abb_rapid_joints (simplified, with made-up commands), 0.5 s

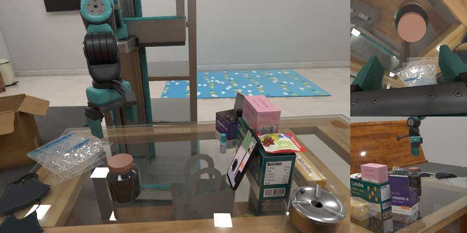R joints -16 58 81 0 40 143, 754 51 214, 0 0 -100, 80 -59 0, 94. Torso joints 562. Camera 1289 256 477, -91 -9 -41, -7 100 -5
MoveAbsJ [-16.1,58.3,81.5,0.0,40.1,142.6], v10, fine, tool0;
g_MoveTo 93.9;
Set_torso [562.2];

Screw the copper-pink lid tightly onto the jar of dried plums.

MoveAbsJ [-16.0,54.3,87.1,0.0,38.7,142.5], v50, fine, tool0;
